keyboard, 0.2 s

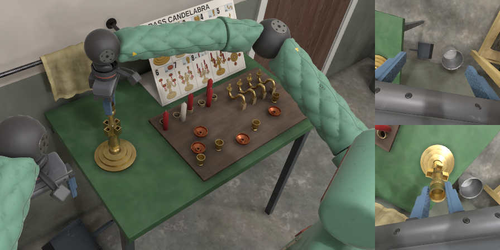R -169 788 781, 1 100 0, -8 0 -100, 28. L -246 719 414, 0 100 0, -79 0 -62, 110. Base. Camera 1019, 5 74 68, 100 -7 0

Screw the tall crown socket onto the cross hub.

R> f5 x4
